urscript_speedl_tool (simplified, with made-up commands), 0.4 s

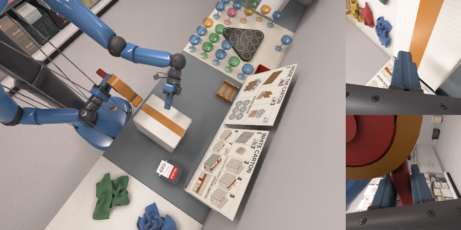R -270 776 459, 43 -9 90, 23 97 -1, 26. L 30 773 305, -18 67 -72, 44 71 55, 0. Base. Camera 1105, 7 94 32, 100 -7 0

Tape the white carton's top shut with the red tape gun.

right: speedl(in_tool([-0.001, 0.000, 0.000, 0.00, 0.00, 0.00]), a=5)
right: rq_move(255)
left: speedl(in_tool([0.000, 0.000, -0.001, 0.00, 0.00, 0.00]), a=5)
left: rq_move(255)
set_base([-0.082, -0.010, 0.202])
